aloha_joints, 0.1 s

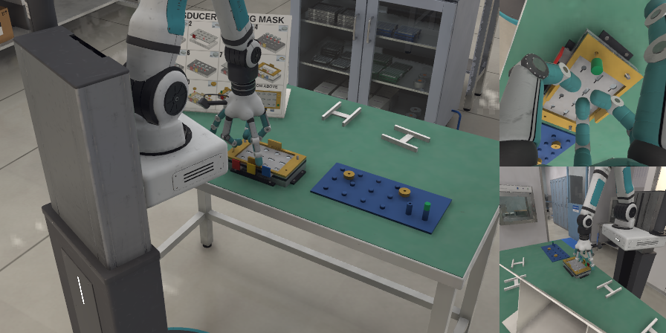R joints -18 16 142 1 21 17, 367 102 76, 0 0 -100, 100 0 0, 18, tips 0 -17 132, 94 -30 142, 10 14 132, -10 13 132, -98 -32 141. Torso joints 715. Base. Camera -474 -978 919, 52 65 -56, 78 -63 -1
[-0.314, 0.287, 2.481, 0.013, 0.367, 0.298, 0.11, 0.000, -0.017, 0.132, 0.094, -0.030, 0.142, 0.010, 0.014, 0.132, -0.010, 0.013, 0.132, -0.098, -0.032, 0.141, 0.715, 0.000, 0.000, 0.000]

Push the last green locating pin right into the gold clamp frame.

[-0.131, 0.269, 2.453, 0.012, 0.415, 0.107, 0.15, 0.000, -0.020, 0.132, 0.107, -0.034, 0.133, 0.012, 0.016, 0.132, -0.012, 0.016, 0.132, -0.109, -0.036, 0.133, 0.715, 0.000, 0.000, 0.000]
